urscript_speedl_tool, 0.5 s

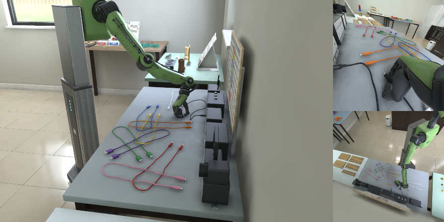R 97 667 1397, 23 93 -28, -78 0 -62, 13, tips 17 28 106, 17 67 107, 6 44 74, -10 40 66. Base. Camera 663, 0 41 91, 100 0 0

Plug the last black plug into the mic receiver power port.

speedl(in_tool([-0.001, -0.002, 0.001, 0.00, -0.01, 0.00]), a=5)
rq_move(236)
set_thumb([0.000, 0.008, 0.001])
set_index([0.000, -0.008, 0.001])
set_middle([0.000, 0.000, 0.000])
set_ring([0.000, 0.000, 0.000])
set_base([0.000, 0.000, 0.000])
